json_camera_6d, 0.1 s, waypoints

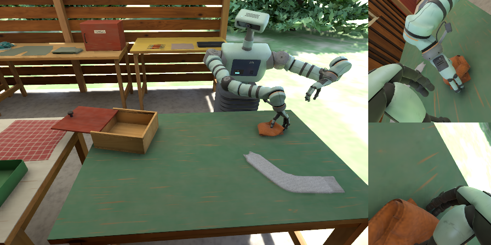R 524 25 1145, -22 90 37, 96 14 24, 60, tips 12 3 105, 18 75 105, 3 75 105. L 677 -128 1088, -9 85 51, 90 -15 41, 46, tips 13 -10 104, 18 -68 105, 3 -69 105. Base. Camera 670, 0 -84 -55
{"right": {"position": [0.524, 0.025, 1.145], "rotation": [-0.167, -0.407, 0.898, 0.960, 0.140, 0.242], "gripper": 0.060, "thumb": [0.012, 0.003, 0.105], "index": [0.018, 0.075, 0.105], "middle": [0.003, 0.075, 0.105]}, "left": {"position": [0.677, -0.128, 1.088], "rotation": [-0.427, -0.499, 0.754, 0.900, -0.153, 0.408], "gripper": 0.046, "thumb": [0.013, -0.010, 0.104], "index": [0.018, -0.068, 0.105], "middle": [0.003, -0.069, 0.105]}, "base": [0.000, 0.000, 0.000]}

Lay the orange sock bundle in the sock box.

{"right": {"position": [0.520, 0.029, 1.147], "rotation": [-0.165, -0.405, 0.899, 0.962, 0.135, 0.238], "gripper": 0.049, "thumb": [0.012, 0.008, 0.105], "index": [0.017, 0.069, 0.105], "middle": [0.003, 0.068, 0.105]}, "left": {"position": [0.677, -0.128, 1.088], "rotation": [-0.430, -0.495, 0.755, 0.899, -0.158, 0.409], "gripper": 0.046, "thumb": [0.013, -0.010, 0.104], "index": [0.018, -0.069, 0.105], "middle": [0.003, -0.069, 0.105]}, "base": [0.000, 0.000, 0.000]}
